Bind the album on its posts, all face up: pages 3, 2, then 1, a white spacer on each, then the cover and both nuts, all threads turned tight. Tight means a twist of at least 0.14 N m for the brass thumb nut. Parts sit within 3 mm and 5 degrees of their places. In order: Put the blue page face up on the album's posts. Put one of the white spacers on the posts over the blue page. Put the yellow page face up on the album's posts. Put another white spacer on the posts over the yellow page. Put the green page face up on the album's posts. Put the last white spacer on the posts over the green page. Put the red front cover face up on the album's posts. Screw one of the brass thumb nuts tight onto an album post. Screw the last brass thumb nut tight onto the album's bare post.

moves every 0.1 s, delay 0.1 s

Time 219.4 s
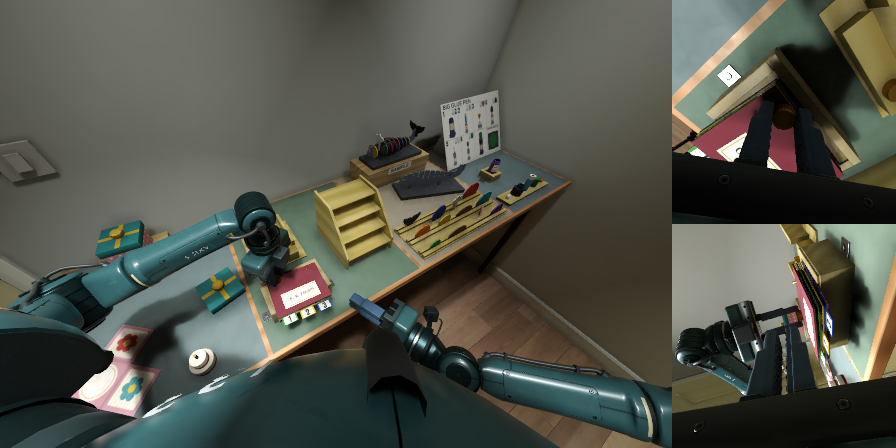C545 R507619313423511563506599490006e613583252 L462628329499600500547501588020e399584291 E510545

L500500500500556500500
L500500500500556500500
L500500500499556500500
L500500500499556500500
L500500500499556500500
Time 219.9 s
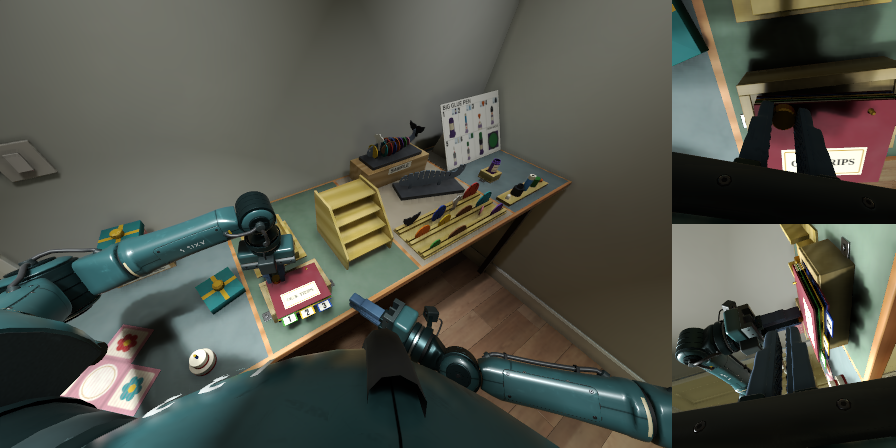C545 R507619313423511563506599490006e613583252 L462628329499600499600501508020e396578294 E510545

L500500500500556500500
L500500500500556500500
L500500500500556500500
L500500500499556499500
L500500500499556500500
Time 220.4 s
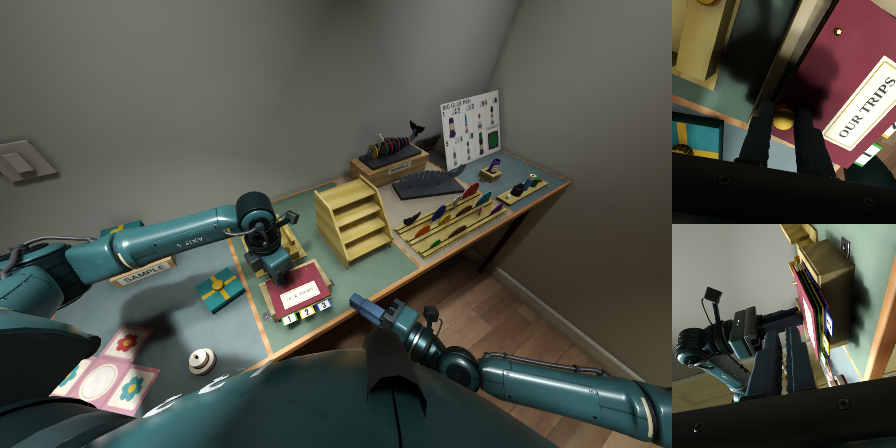C545 R507619313423511563506599490006e613583252 L462628329499600500560500420020e395573296 E510545

L500500500500556500500
L500500500500556500500
L500500500500556500500
L500500500499556500500
L500500500499556500500
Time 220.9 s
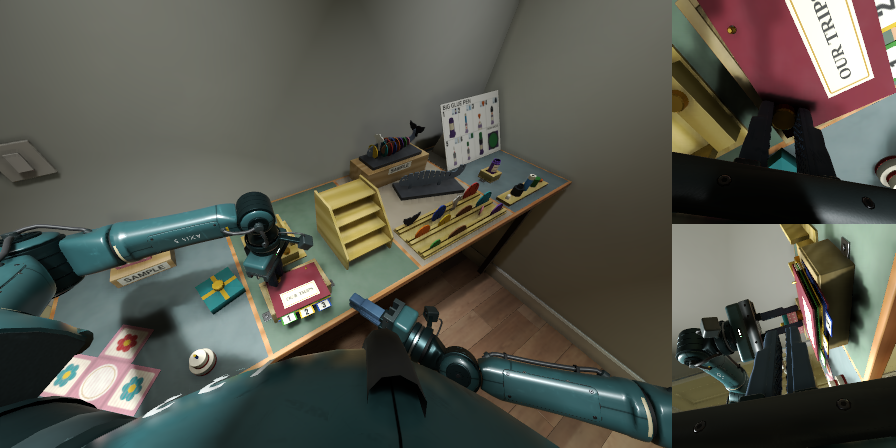C545 R507619313423511563506599490006e613583252 L462628329499600500464500407020e394569298 E510545

L500500500499556500500
L500500500500556500500
L500500500500556500500
L500500500500557500500
L501500500499557500500
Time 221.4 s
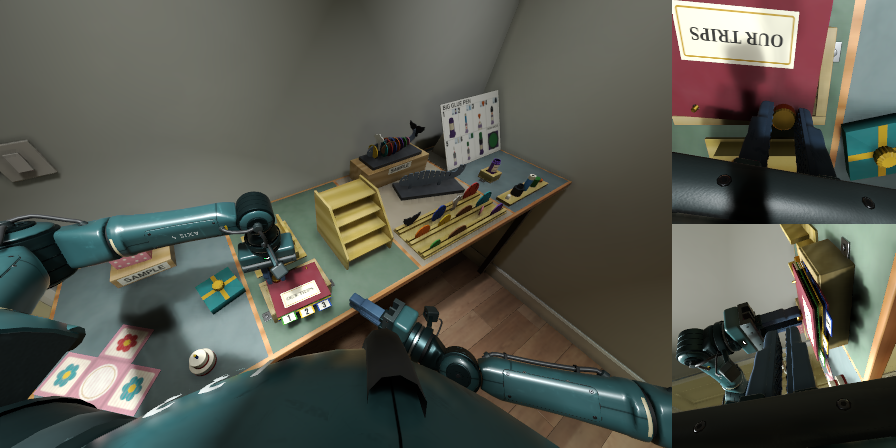C545 R507619313423511563506599490006e613583252 L462628329499600500402499480020e393565299 E510545

L501500500499556500500
L501500500500556500500
L501500501500555500500
L501500501500547500500
L502500501500536500500
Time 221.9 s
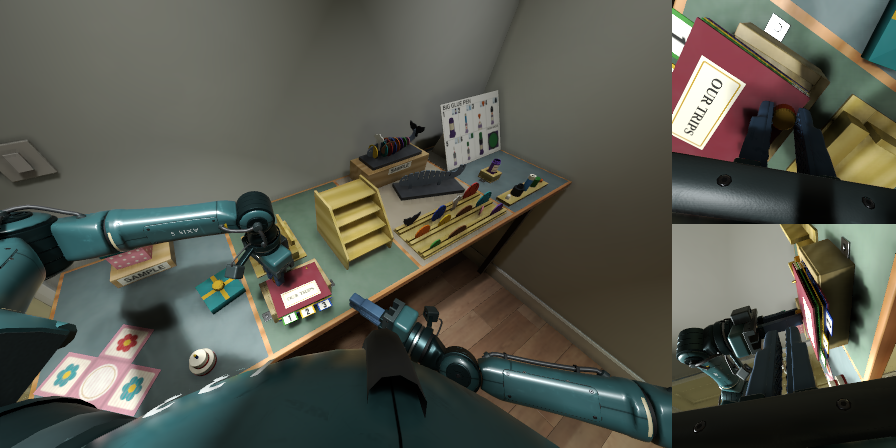C545 R507619313423511563506599490006e613583252 L462628329499600499430500571020e393562301 E510545

L502500500500521499500
hold
hold
hold
L502499501500500500510
L502499501500500500508
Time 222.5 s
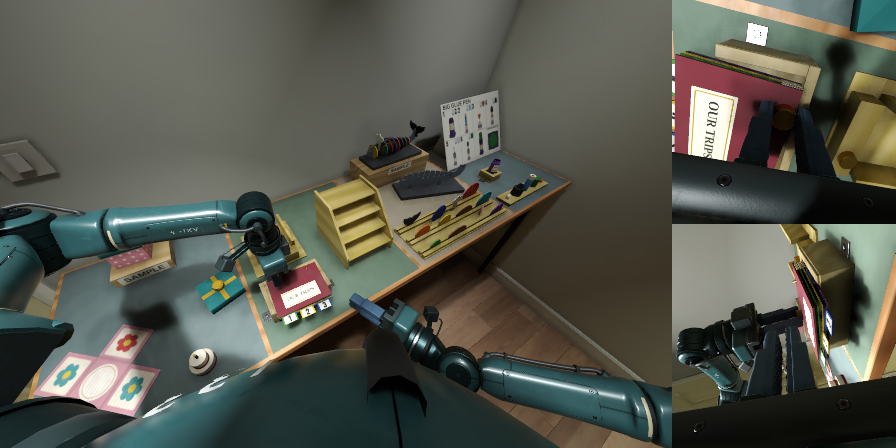C545 R507619313423511563506599490006e613583252 L462628329499600499450500587020e393561301 E510545

L501500500
hold
L500500500500493500500
L500500500500480500500
L500500500501466500500
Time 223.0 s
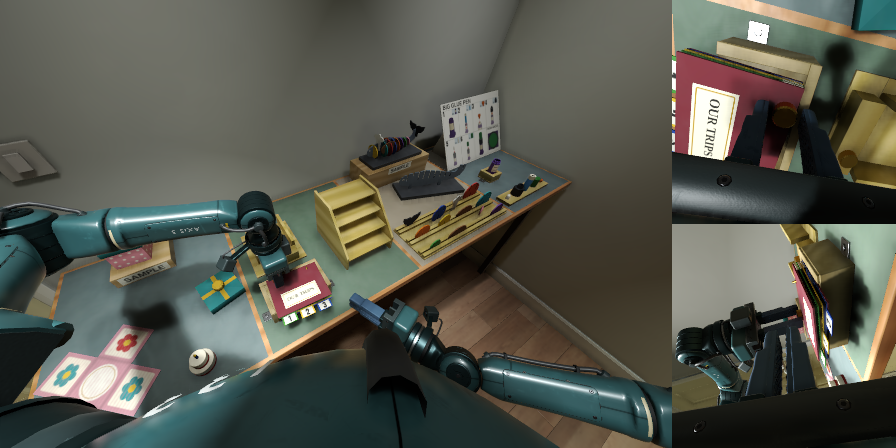C545 R507619313423511563506599490006e613583252 L462628329499600499447500585028e394561301 E510545

L500500500501454500500
L500500500500446500500
L500500500500444500500
L500501500500444500500
L500500500500443500500
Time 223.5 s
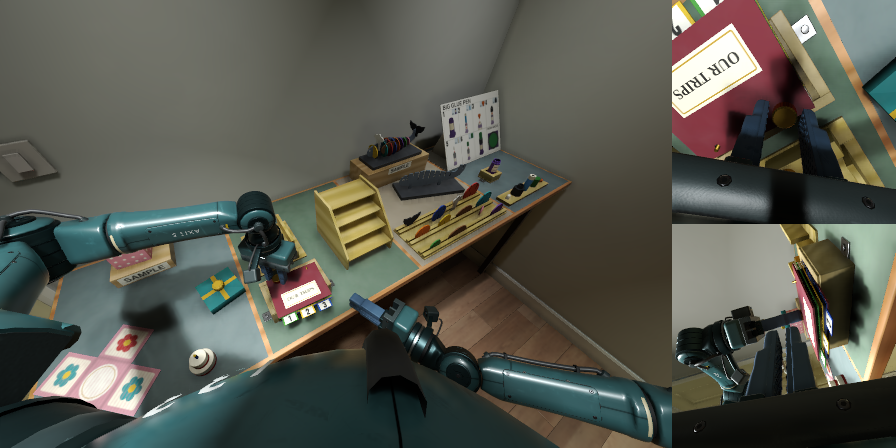C545 R507619313423511563506599490006e613583252 L462628329499600499402499520028e394564300 E510545

L500500500500443500500
L500500500500444500500
L500500500500444500500e501504499
L500500500500444500500
L500500500500443500500
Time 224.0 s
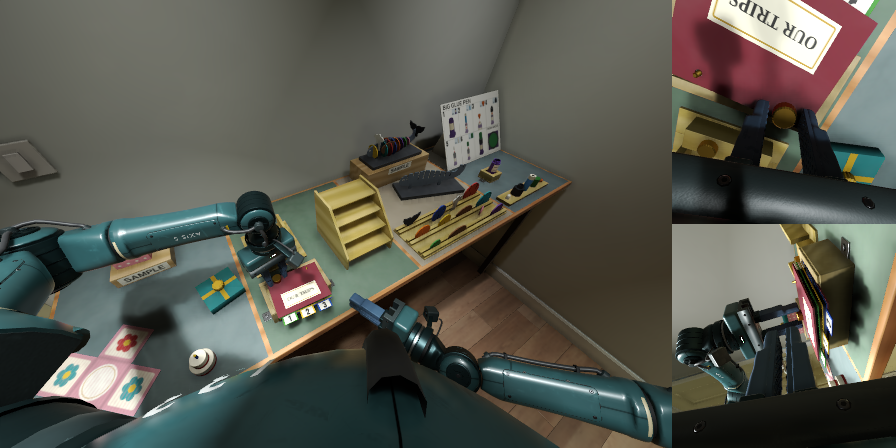C545 R507619313423511563506599490006e613583252 L462628329499600499431499428028e394567299 E510545

L500500500500444500500
L500500500500444501500
L500500500500443501500
L500500500500444500500
L500500500501444500500
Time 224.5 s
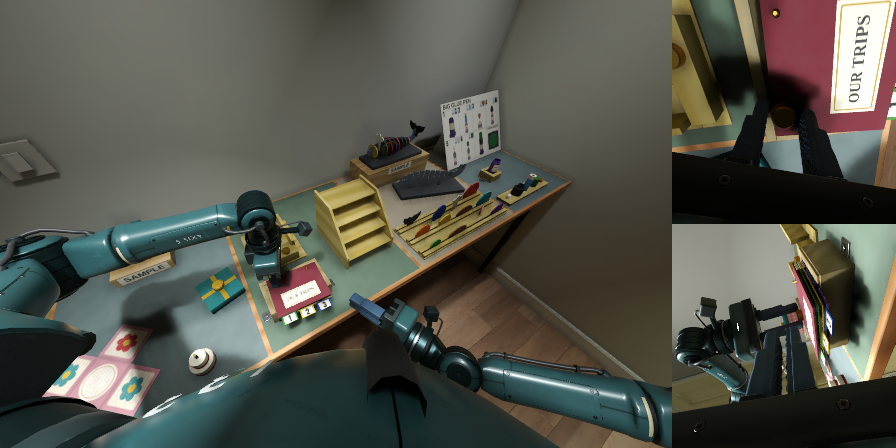C545 R507619313423511563506599490006e613583252 L462628329499600499526499403028e395571297 E510545

L500500500501444501500
L500500500500443501500
L500501500500443500500
L500501500500444500500
L500500500500449500500
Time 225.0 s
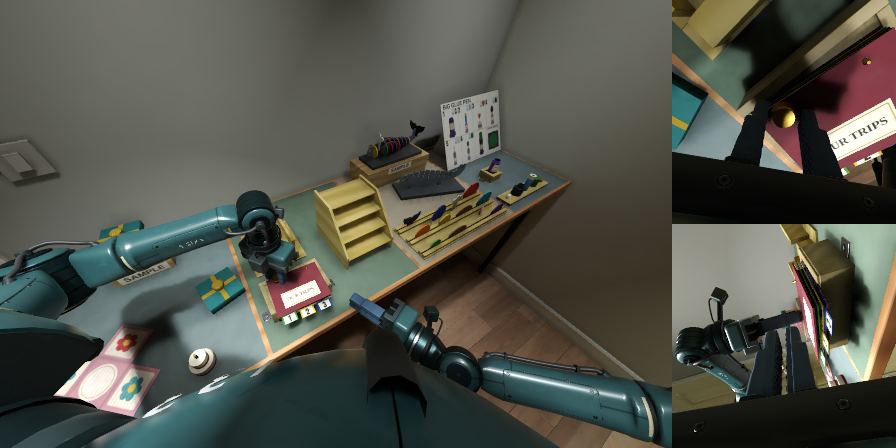C545 R507619313423511563506599490006e613583252 L462628329499600499596501471028e396576295 E510545

L500500500500457500500
L500500500500471500500
L500500500500487500500
L500500500
hold
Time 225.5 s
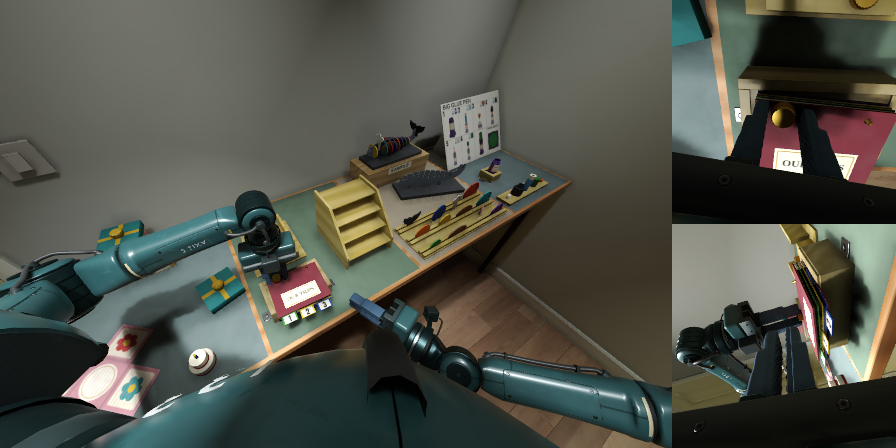C545 R507619313423511563506599490006e613583252 L462628329500600499594501534028e397579294 E510545

hold
L500500500500500500485
hold
hold
hold
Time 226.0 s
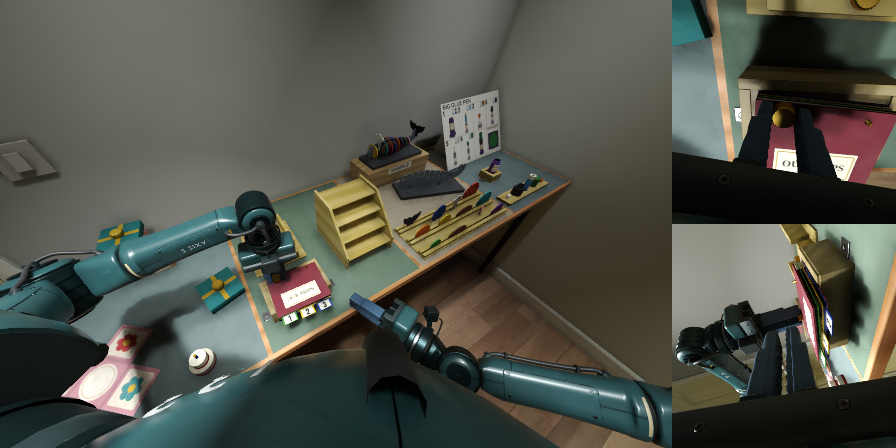C545 R507619313423511563506599490006e613583252 L462628329500600499594501534021e397579294 E510545

L500500500500507500500
L501500500500520500500
L501500500500534500500
L501500500500546500500
L501500500500553500500
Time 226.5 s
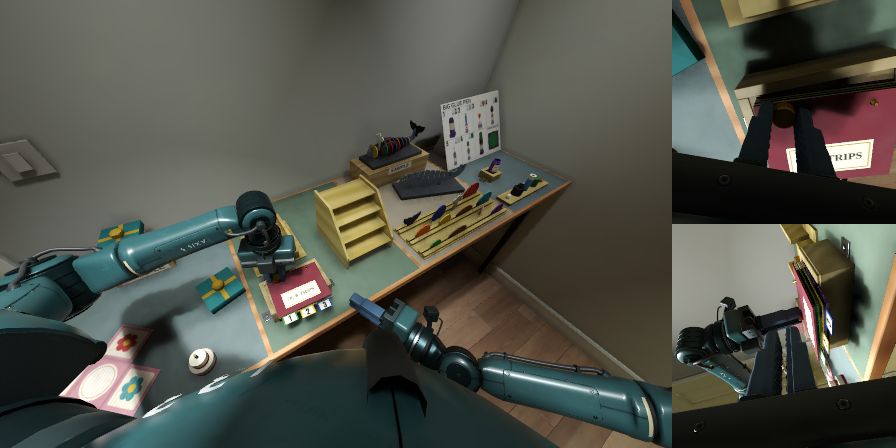C545 R507619313423511563506599490006e613583252 L462628329499600499600501500021e396577294 E510545

L500500500500555500500
L501500500500556500500
L501500501500556500500
L501500500500556499500
L501500501500556499500
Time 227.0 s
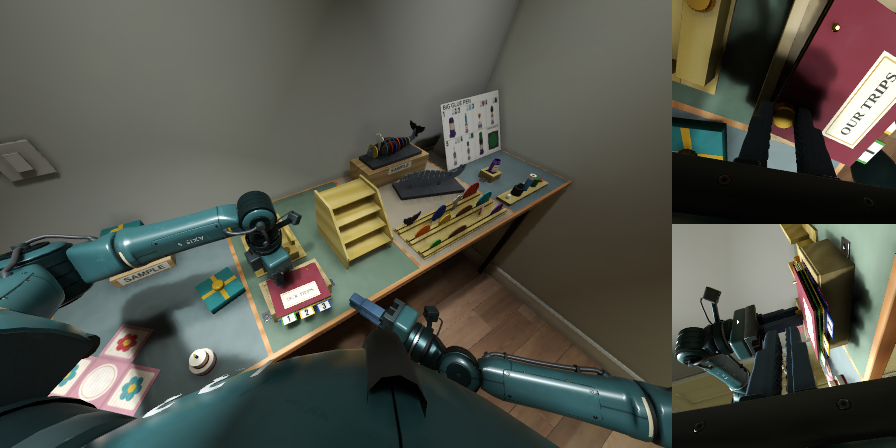C545 R507619313423511563506599490006e613583252 L462628329499600499555500416021e395573297 E510545

L501500501500556499500
L501500501500556499500
L501500501500556500500
L501500501500556500500
L501500501499556500500
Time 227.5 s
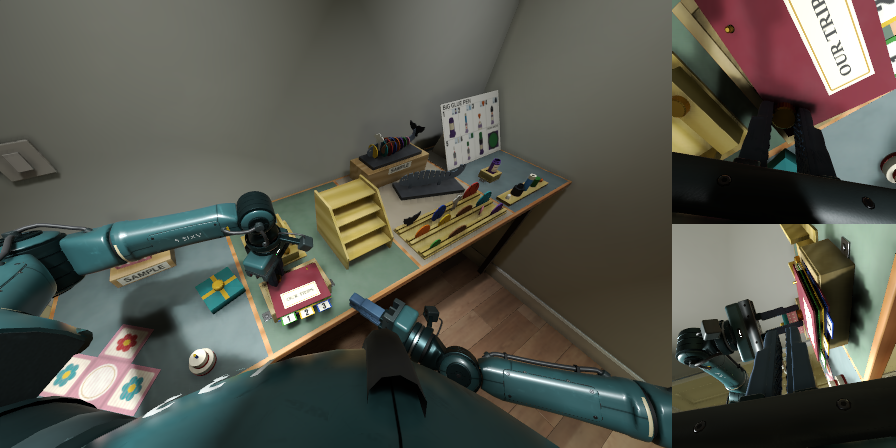C545 R507619313423511563506599490006e613583252 L462628329499600500460500409021e394569298 E510545

L501500501499556500500
L501500501499556500500
L501500501500556500500
L501500501500551500500
L501500501500543500500
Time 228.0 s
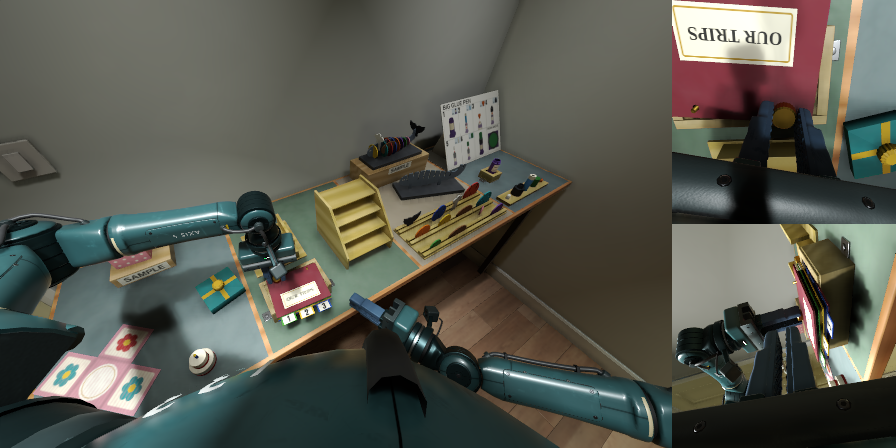C545 R507619313423511563506599490006e613583252 L462628329499600500401499484021e394565300 E510545

L501500501500529500500
L501500501500514500500
hold
hold
L501500501500501500512
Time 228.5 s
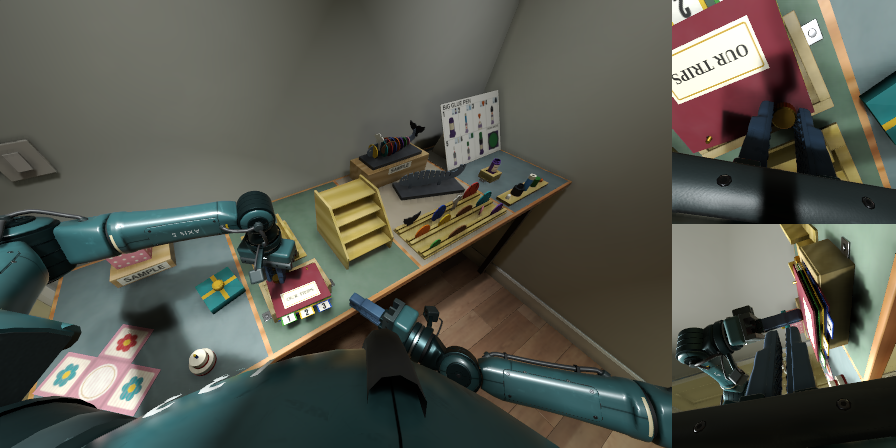C545 R507619313423511563506599490006e613583252 L462628329499600500402499517021e394564300 E510545

hold
L501500501500500500500
hold
L500500500500498500500
L500500500500487500500
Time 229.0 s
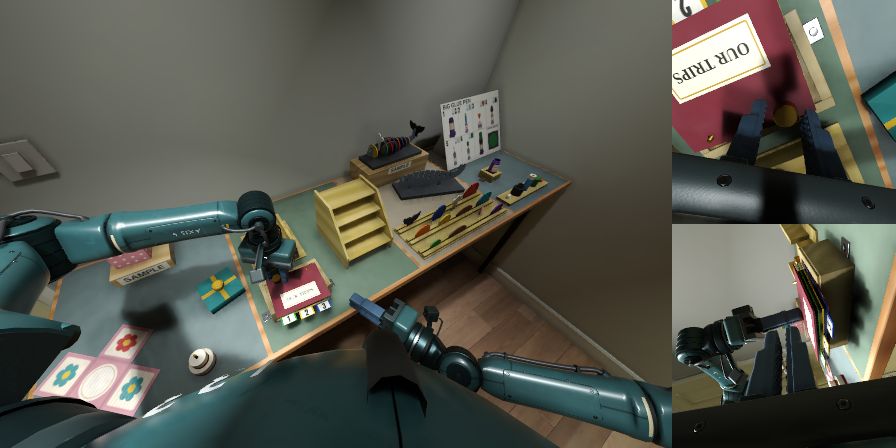C545 R507619313423511563506599490006e613583252 L462628329499600499402499518033e394564301 E510545

L500500500500474500500
L500500500500461500500
L500500500500452500500
L500500500500448500500
L500500500500447500500
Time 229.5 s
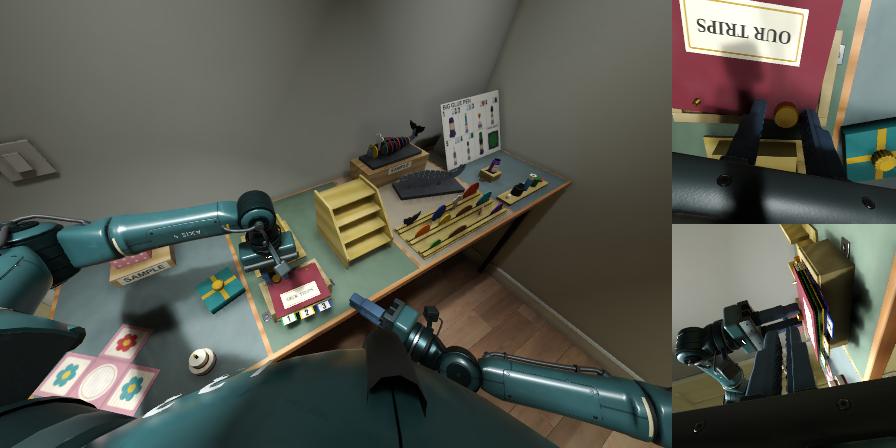C545 R507619313423511563506599490006e613583252 L463628329499600499409499458033e394565300 E510545

L500501500500446500500
L500500500500446500500
L500500500500447501500
L500500500500447501500
L500500500500447500500
